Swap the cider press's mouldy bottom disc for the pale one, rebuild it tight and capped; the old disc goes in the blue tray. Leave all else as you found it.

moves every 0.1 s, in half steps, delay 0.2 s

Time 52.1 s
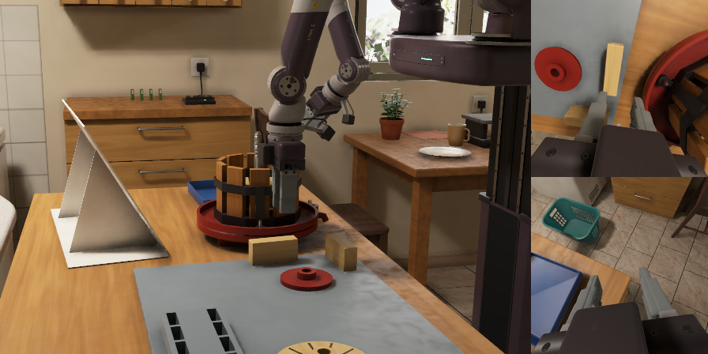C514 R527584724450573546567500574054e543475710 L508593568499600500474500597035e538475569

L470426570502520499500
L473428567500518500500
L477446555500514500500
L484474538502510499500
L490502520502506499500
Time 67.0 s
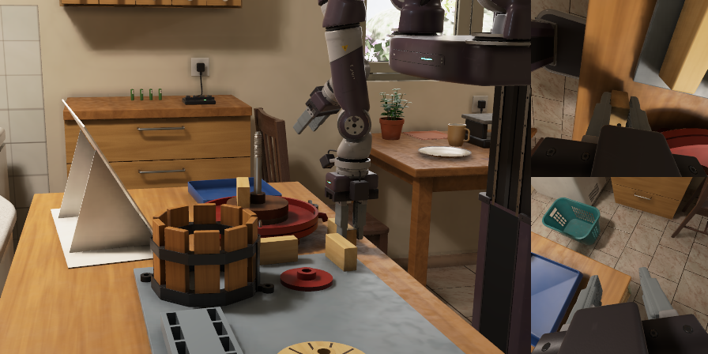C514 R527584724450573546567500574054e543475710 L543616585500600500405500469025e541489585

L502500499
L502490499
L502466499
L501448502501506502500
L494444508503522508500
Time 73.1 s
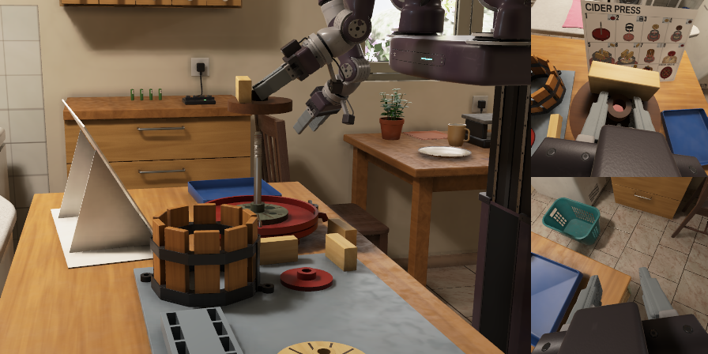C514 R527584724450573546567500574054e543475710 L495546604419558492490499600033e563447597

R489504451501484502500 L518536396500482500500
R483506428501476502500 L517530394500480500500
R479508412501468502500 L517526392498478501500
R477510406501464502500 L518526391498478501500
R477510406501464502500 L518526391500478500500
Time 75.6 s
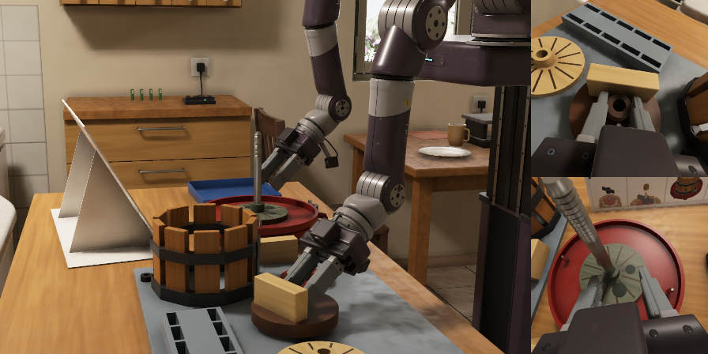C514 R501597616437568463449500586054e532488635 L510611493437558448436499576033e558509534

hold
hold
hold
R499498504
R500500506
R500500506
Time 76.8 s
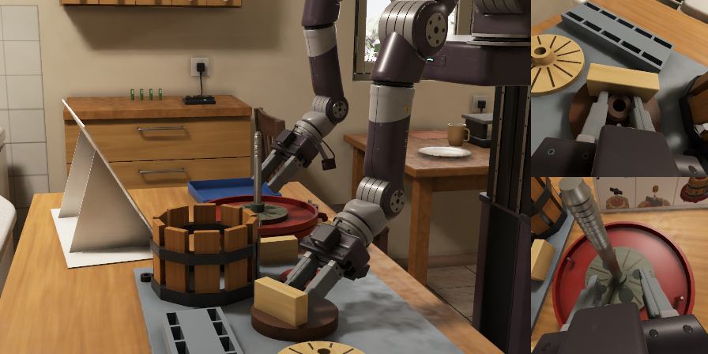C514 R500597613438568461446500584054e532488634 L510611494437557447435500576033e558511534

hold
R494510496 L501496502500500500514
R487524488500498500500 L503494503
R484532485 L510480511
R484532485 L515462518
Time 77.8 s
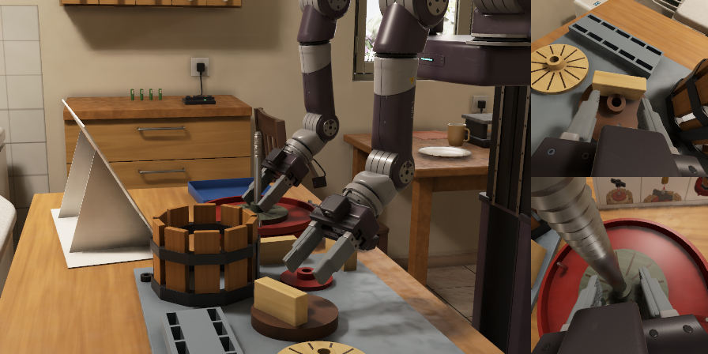C514 R495606609439568460446500584054e531497632 L514601497437557447435500576055e559499534

R501494502500500500460 L516498431505486496500
R501472502500500500490 L521504416506484494500
R501442502500500500490 L523504409507482491500
R503416501500500500490 L525504408508482493500
R503400501 L524502413506484494500
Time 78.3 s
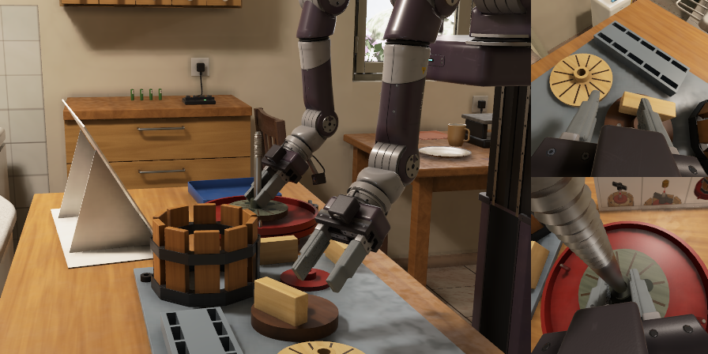C514 R495603608439568460445500583029e531496633 L518599480446562444428500569055e562496528

R501392502 L519504429506488494500
R501390504 L515510452505492496500
R501390504 L508520476
R501390504 L504526494499498498500
R501392504 L503516503
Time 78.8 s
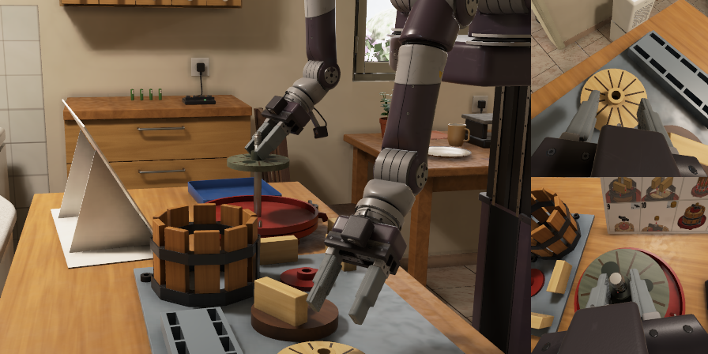C514 R495576608439569460445500583029e535469635 L522602461455568442420499560055e567499520

R500398506498502501500 L502504506
R499422520499506503500
R493452539501510502500
R485490565500516500500
R478516587500522500500
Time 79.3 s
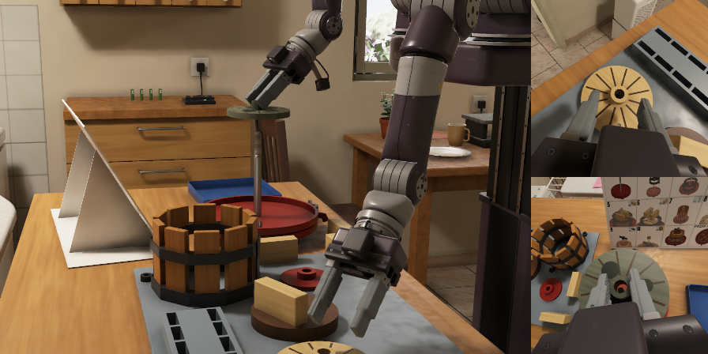C514 R495551611438568462447500585029e545445642 L522605461456568442420500560055e567504519

R475536596500526500500
R478546597501526502500
R483558595501526502500
R484564591501526502500
R484570586500524500500
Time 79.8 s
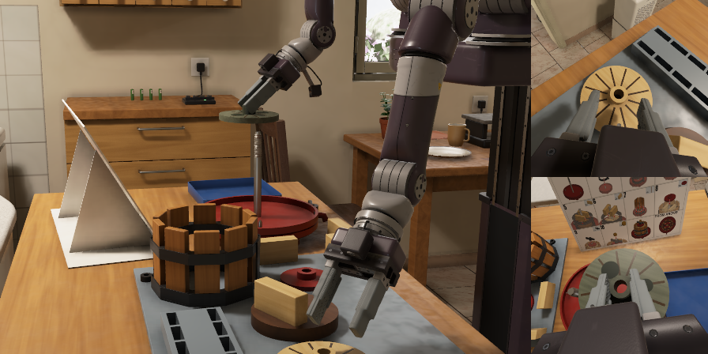C514 R489559633431568475465500594029e538449651 L522605461456568442420500560055e567504519

R484572585500524500500
R484572585500524500500
R485572584500524500500
R485572584501524502500
R486572586503524501500
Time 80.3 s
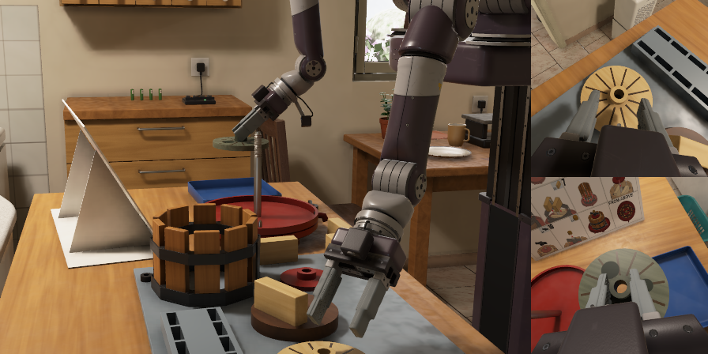C514 R483579656428568490487500599029e527468661 L522605461456568442420500560055e567504519

R486572586502522499500
R487572581500522500500
R488572574500520500500
R491570565500518500500
R496564542 L503498501
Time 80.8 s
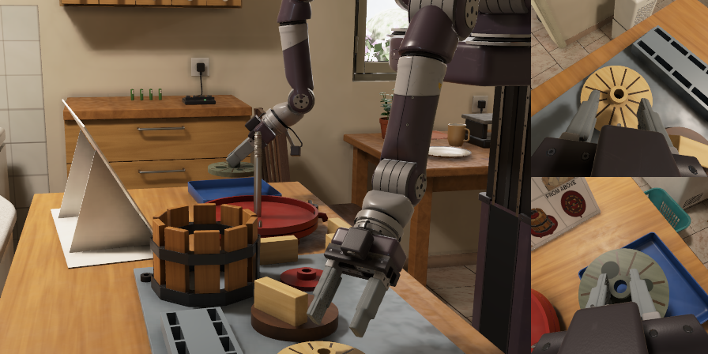C514 R479599677427568505507500600029e522488674 L522605461456568442420500560055e567504519

R500556519500504500500
R502542506
R503528501
R502512499
hold
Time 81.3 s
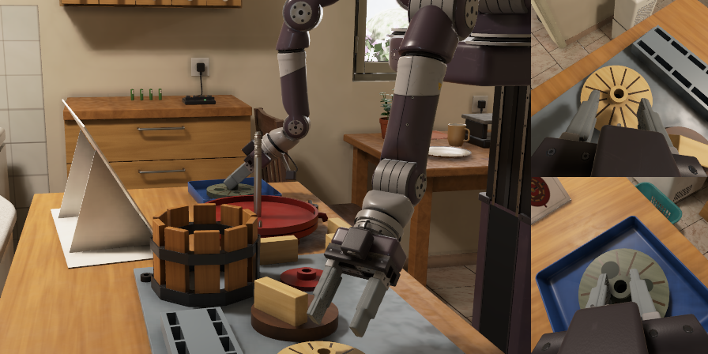C514 R477614685427568510513500599029e522505679 L522605461456568442420500560055e567504519

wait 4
R502498499 L501496504
hold
hold
hold
R503500501500500500525 L495510491
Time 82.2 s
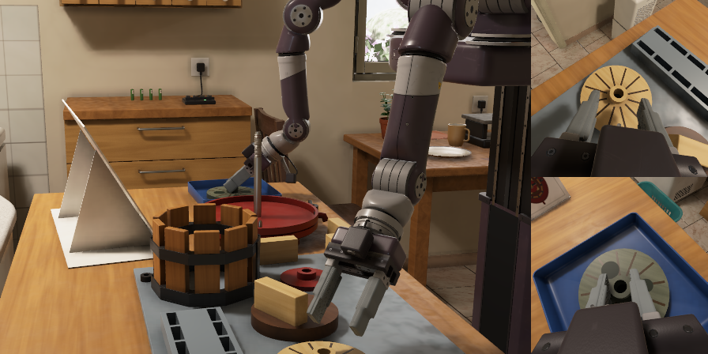C514 R477616684427568510513500599029e523507679 L522605461456568442420500560055e567503520

R503496501 L488522483
R511476500 L486528479
R521454499 L486528478
R533442503500502500500 L489524481
R543438514500506500500 L491516486
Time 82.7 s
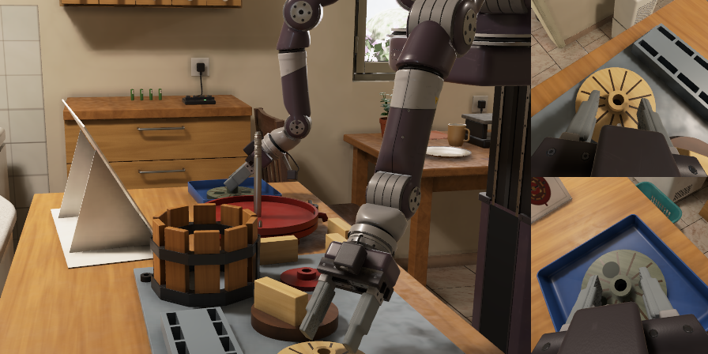C514 R479612684427568510513500599054e523505679 L519610457456568442420500560055e566510519

R553448536499512498500 L495506493
R563462556499518498500 L500500500500500500460
R569468567499524498500 L503498503500498500460
R571468572499526496500 L501492504500498500462
R572468572499528496500 L501468502
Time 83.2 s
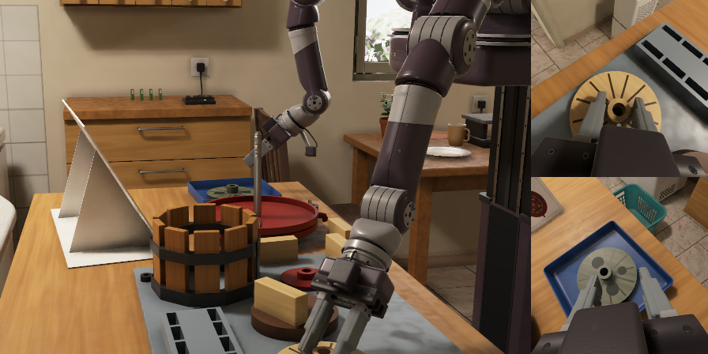C514 R492599692430569517523500597054e525491684 L517614454456569442420500560029e567517520

R574468571501530497500 L501440502
R575468573501530497500 L501418508500502500500
R575470573499532496500 L499410520
R572470570499532496500 L492424550500504500500
R568472565499530498500 L487442577500506500500
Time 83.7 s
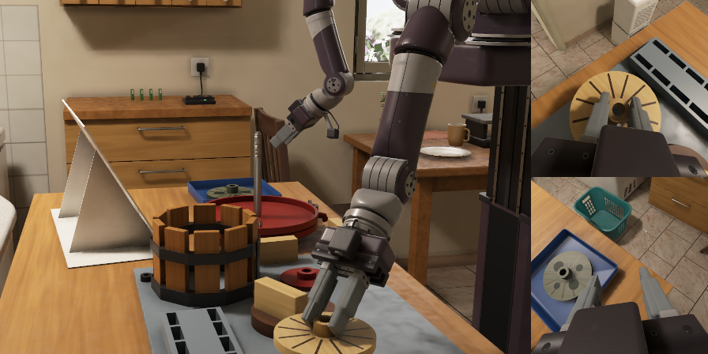C514 R511590711439572533548500588054e534482698 L517601456456569442420500560029e566505519

R554478551499524498500 L485456595500508500500
R538484535499518498500 L481460602500510500500
R522492520500512500500 L482464604500512500500
L483464606502512499500
L483464606503514501500
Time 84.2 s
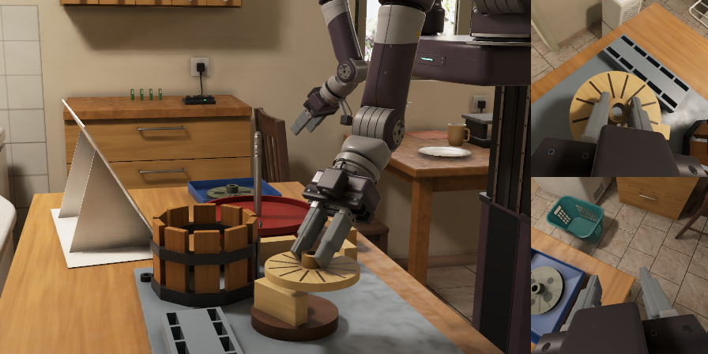C514 R525584724448573544565500576054e543475708 L514587478453569445424500565029e561485527

L483464606501514502500
R503498501 L483464608500516500500
L483464608500516500500
L483464608500518500500
L483464608501520502500
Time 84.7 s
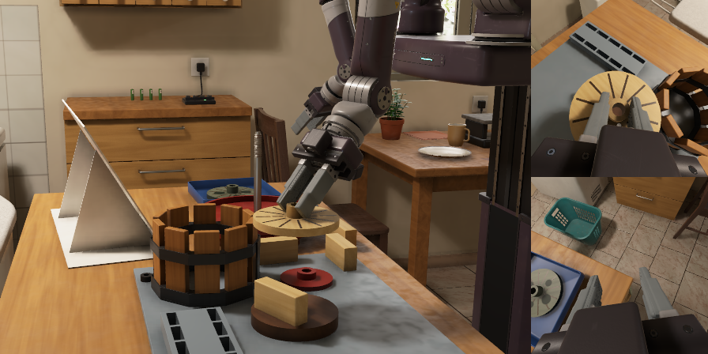C514 R525584724449573545566500575054e544475709 L509578507446569451433500574029e556472542

L483464608503520501500
L483464606500520500500
L483464606500522500500
L483464608501522502500
L484462610501522502500
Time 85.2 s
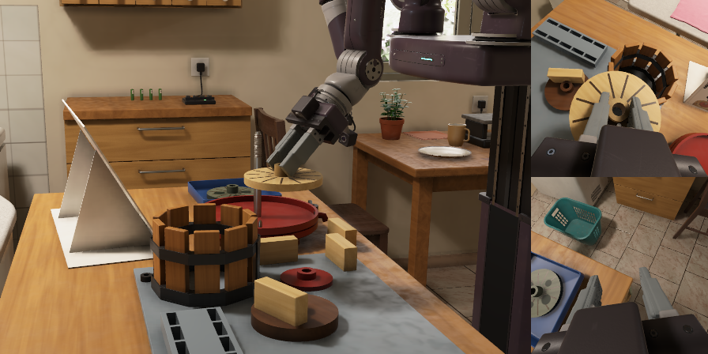C514 R525584724449573545566500575054e544475709 L505568536439569461447501585029e553462560

L483462608502522499500
L483464608502524499500
L483464608501524502500
L485464607501524502500
L483462608501524502500
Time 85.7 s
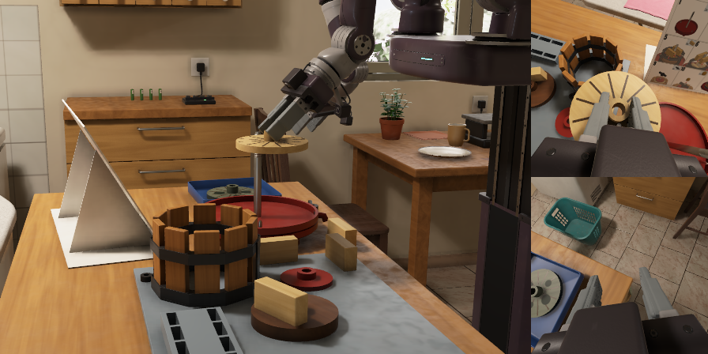C514 R525584724449573545566500575054e544475708 L500559565432569474465500594029e556453578

L486462609500522500500
L485462607500522500500
L485462605503520501500
L486464598503518501500
L490472578501516502500
